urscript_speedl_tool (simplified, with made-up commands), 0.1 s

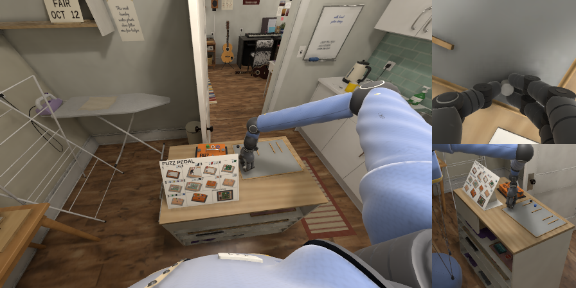R 197 844 579, 0 100 0, 49 0 -87, 7, tips 0 -15 175, 15 15 177, -15 15 177. Base. Camera 873, 0 73 68, 100 0 0

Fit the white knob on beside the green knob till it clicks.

speedl(in_tool([-0.029, -0.048, -0.153, 0.00, -0.01, -0.09]), a=5)
rq_move(255)
set_thumb([0.000, 0.000, 0.000])
set_index([0.000, 0.000, 0.000])
set_middle([0.000, 0.010, 0.000])
set_base([0.000, 0.000, 0.00])
